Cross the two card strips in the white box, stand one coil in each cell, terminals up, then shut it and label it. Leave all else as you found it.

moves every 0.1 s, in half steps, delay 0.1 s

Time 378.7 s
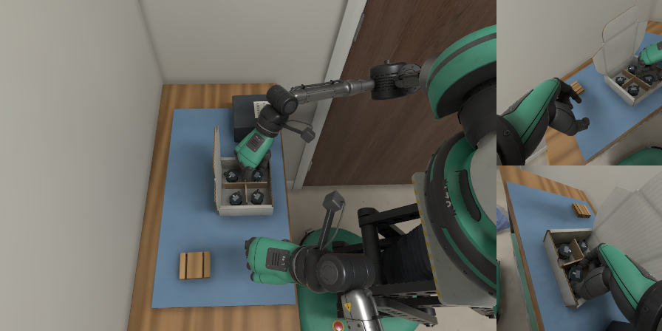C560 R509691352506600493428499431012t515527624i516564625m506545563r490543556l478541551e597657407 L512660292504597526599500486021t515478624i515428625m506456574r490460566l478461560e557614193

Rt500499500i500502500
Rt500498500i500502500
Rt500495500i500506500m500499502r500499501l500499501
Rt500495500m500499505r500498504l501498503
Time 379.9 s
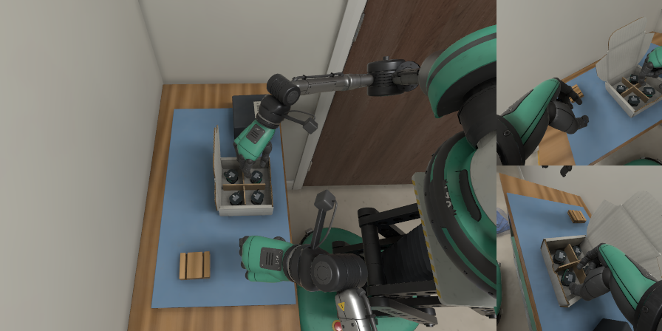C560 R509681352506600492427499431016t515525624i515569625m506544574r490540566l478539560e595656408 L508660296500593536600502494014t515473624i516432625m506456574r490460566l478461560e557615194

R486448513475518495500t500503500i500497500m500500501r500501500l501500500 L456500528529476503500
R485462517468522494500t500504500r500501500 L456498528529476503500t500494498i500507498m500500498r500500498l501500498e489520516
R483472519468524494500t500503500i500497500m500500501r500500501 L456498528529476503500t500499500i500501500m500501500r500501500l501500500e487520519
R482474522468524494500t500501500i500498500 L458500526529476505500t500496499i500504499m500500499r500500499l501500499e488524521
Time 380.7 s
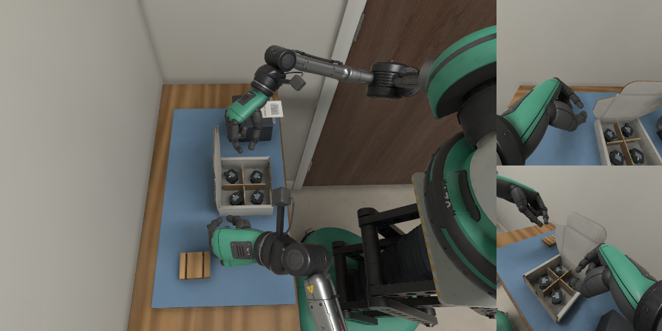C560 R501664358505587451410483460006t516531624i515562625m506543573r490540566l479539559e596657407 L489659308481572566596501527002t515465623i516441624m507457573r490460565l479461558e552625202

R458432536467522496500t500502500i500498500r500500501l500499500 L482500514513488502500m500500501
R455426531467522498500t500505499i501494499m500500498r500500498l500500498 L491500506506494501500
R455428521469522498500t500499500i500501500m500500501r499500500l501500500
R459440510471520497500m500500501r500500501l500500501
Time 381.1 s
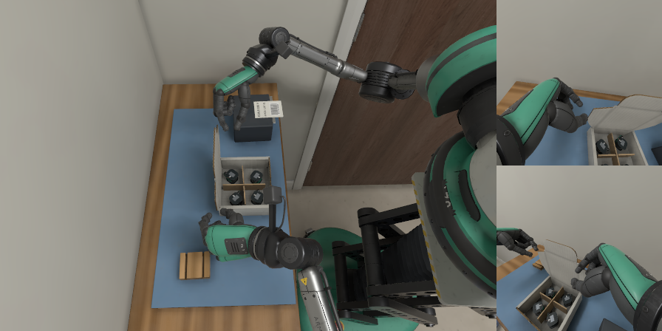C560 R492650364498573432404479479001t515534624i516558625m506543573r490540565l479539558e592657405 L486659311475567570594500534007t515469624i515437625m507457574r490459566l478461560e551629205

R467458500473518497500i499504501r500500501
R479474494479516496500 L500498500
R487484494485512497500
R495492497492506500500
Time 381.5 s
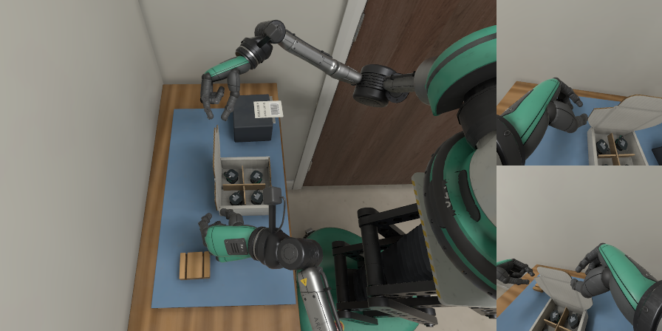C560 R486641364491561421402479495007t515531624i515562626m507543575r490540566l478539560e587658403 L485659310475567570594500534007t515469624i515437625m507457574r490459566l478461560e551629205

hold
hold
R500500500
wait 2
R499506486
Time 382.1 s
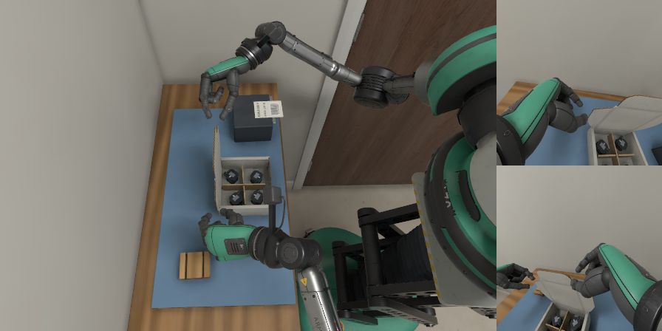C560 R485641363490559420402479497007t515531624i515562626m507543575r490540566l478539560e588658402 L485659310475567570594500534007t515469624i515437625m507457574r490459566l478461560e551629205

R501512473
R503518463
R503518463
R502516469
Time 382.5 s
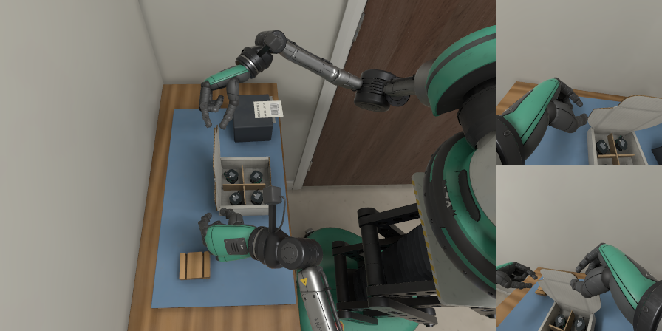C560 R485644358490559420402479497007t515531624i515562626m507543575r490540566l478539560e588660400 L485659310475567570594500534007t515469624i515437625m507457574r490459566l478461560e551629205

R502512477
R500506488
hold
R500500500
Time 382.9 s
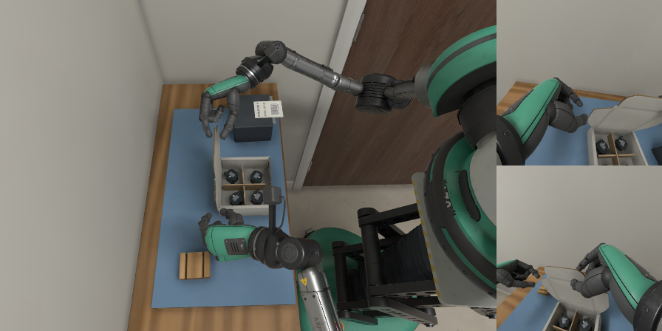C560 R485646354490559420402479497007t515531624i515562626m507543575r490540566l478539560e589661398 L485659310475567570594500534007t515469624i515437625m507457574r490459566l478461560e551629205

Rt500502500i500497500
Rt500505500i501495500
Ri501494500
Rt500504500i501494500
Rt500504500i501494500
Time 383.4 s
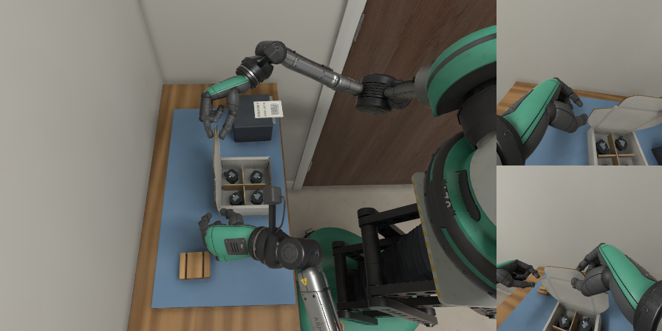C560 R485646354490559420402479497002t515534624i516559626m506543575r490540566l478539560e589661398 L485659310475567570594500534007t515469624i515437625m507457574r490459566l478461560e551629205

Rt500504500i501494499
Rt500504500
Rt500504499i501493498m500500499
Rt502517493i503482492m500500497r500500498l501501498
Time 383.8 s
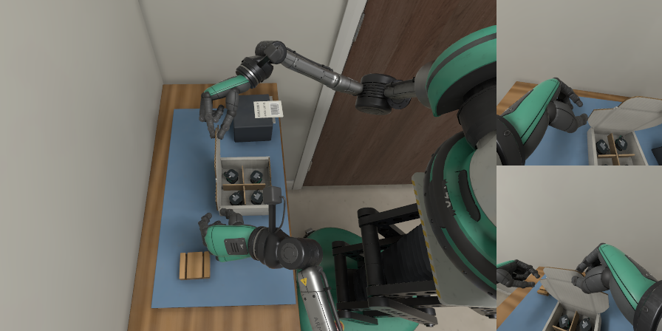C560 R485646354490559420402479497000t515538625i517553626m506543575r490540566l478539560e589661398 L485659310475567570594500534007t515469624i515437625m507457574r490459566l478461560e551629205

Rt503528486i505471484r500500497
Rt504532483i507468481m500500497l501501497
R504498499499500506500i507469482m500500497r500500497l501500497
R506498501501500514500m500500497r500500497
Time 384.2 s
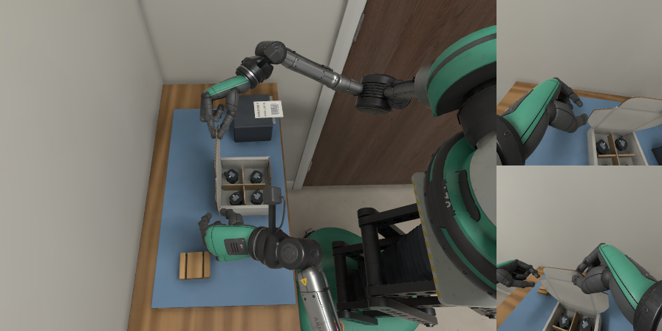C560 R485646354490559420402479497000t516539624i517551625m507543571r490540563l479540557e589661398 L485659310475567570594500534007t515469624i515437625m507457574r490459566l478461560e551629205

R510500500500500522500t503530484m500500497l500500498
R510500500499500529500m500500497r500500497l500500498
R512500500498500531500
R513500502500500531500t503530485m500500497r500501497l500501498
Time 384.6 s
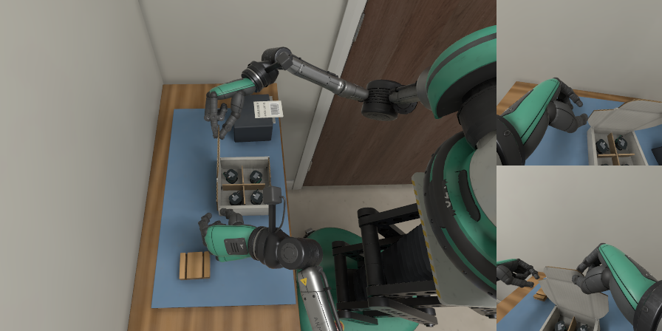C560 R487646354480556420407463497000t516540623i517552625m507544567r490540560l479540555e593665396 L485659310475567570594500534007t515469624i515437625m507457574r490459566l478461560e551629205

R513502502500500531500
R513502502499500529500m500500497r500501498l500501498
R512502500497500529500
R514502499498498531500m500501498r500501498l500501498
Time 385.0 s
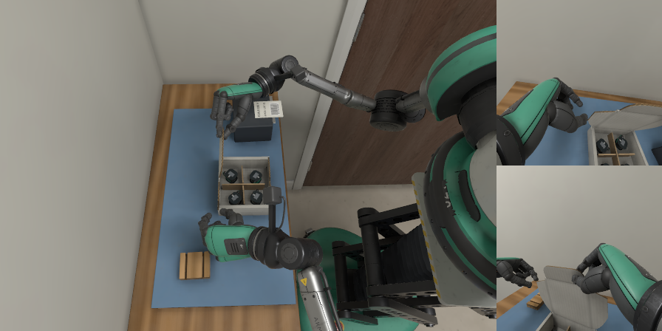C560 R489646354468550420417444498000t517540623i517552625m507544564r490541558l478541552e599669391 L485659310475567570594500534007t515469624i515437625m507457574r490459566l478461560e551629205

R514506499500498531500
R516506501500500531500
R516508501499500529500t501530485i507468481r499502499
R516508501499500525500
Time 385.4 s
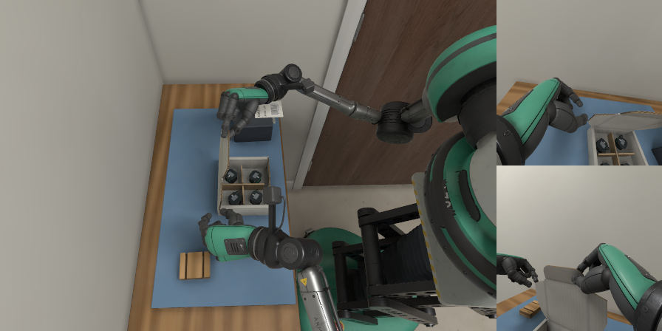C560 R492647354459542419431428498000t517540624i517552625m507545563r490542556l478542551e604672383 L485659310475567570594500534007t515469624i515437625m507457574r490459566l478461560e551629205

R514508499499500518500
R510510500499500514500e512504486
R508512499500498512500e511500496
R506514499500500510500e510500498
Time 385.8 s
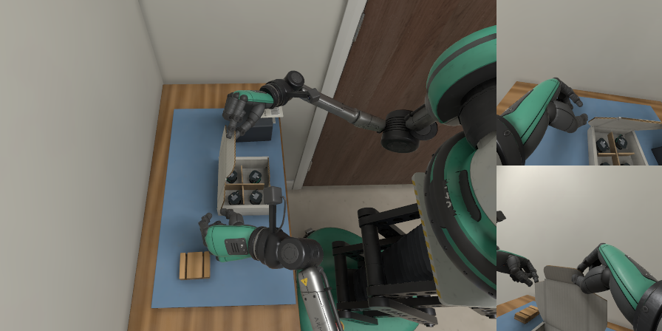C560 R494648354454535419441419499000t517540623i517552625m507545563r490543556l478542551e606674378 L486659310475567570594500534007t515469624i515437625m507457574r490459566l478461560e551629205

R504512499501500506500
R500510498500500502500
Rt500528486i507466481
R496508499
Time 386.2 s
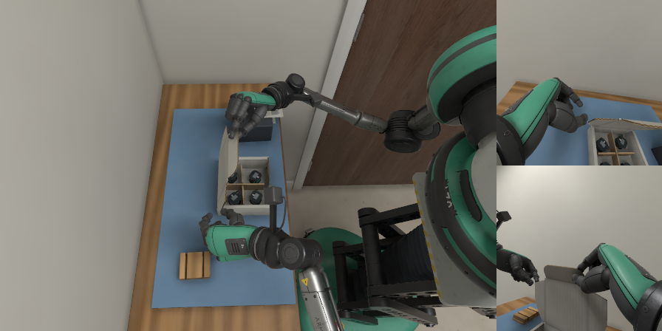C560 R496648354452533419444417499000t517541623i516553626m507545563r490543556l478542551e608674377 L486659310475567570594500534007t515469624i515437625m507457574r490459566l478461560e551629205

Rt499525487i506468482
R498516498t498522490i506471485
R500526498t498519492i505474487
R500532498502498498500t497517493i504475488
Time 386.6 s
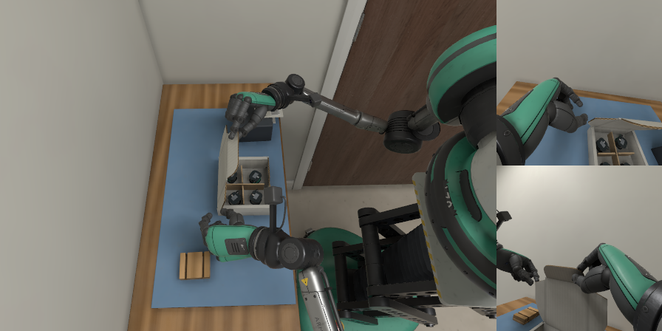C560 R496649354452533419445417499000t517542623i517553626m507545563r490543556l478542551e608674377 L486658310475567570594500534007t515469624i515437625m507457574r490459566l478461560e551629205

R498534498t497514494i504476489
R494528499t498513494i504477489
R496518499t500511496i502483493
R504518499t501505498i500496498e511498506
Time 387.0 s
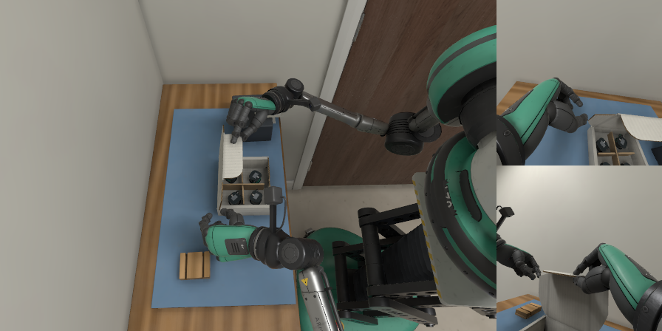C560 R496652354453533418445417498000t513539624i518552626m507545563r490543556l478542551e609675376 L486659310475567570594500534007t515469624i515437625m507457574r490459566l478461560e551629205

R513524502t503502500i500503501e520498510
R510530500t503501500i500503501e517498505
R504530499t503500500i500501500
R499520496t502499500i500498499
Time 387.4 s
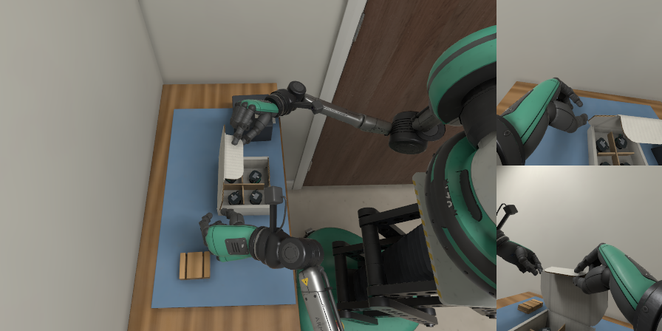C560 R498656355452533419445417498000t513538624i517561628m507545563r490543556l478542551e611675377 L486658310475567570594500534007t515469624i515437625m507457574r490459566l478461560e551629205

R498510498501500496500t502495499i499502498m500500502r500499501l500499501
R494500503502500487500t502491500i499501497m500498504r500499502
R492490512501500482500t502490500i499499496m500499507r500498506l501498505
R491482528501500475500t501496501i499496496m500500504r500499504l501499504
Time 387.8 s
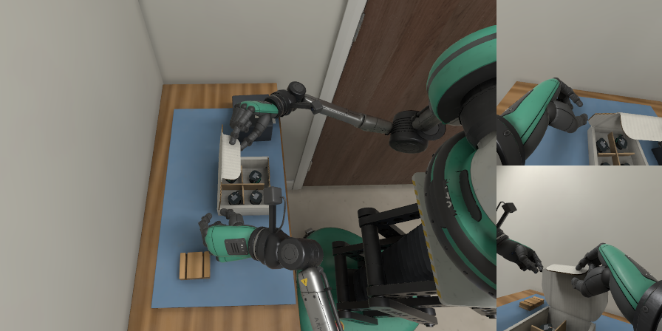C560 R498656355454535419441419498009t515532624i516568626m507543566r490542557l478541552e612674377 L486659310475567570594500534007t515469624i515437625m507457574r490459566l478461560e551629205

R490480545501500471500i499495497m500500503r500498507l501498504
R485484560500504467500t499502500i499495498m500500502r500499505l501498503
R482490564500508465500i500495499r500499505l501499503
R481496550500512465500i500499501m500500502r500500502
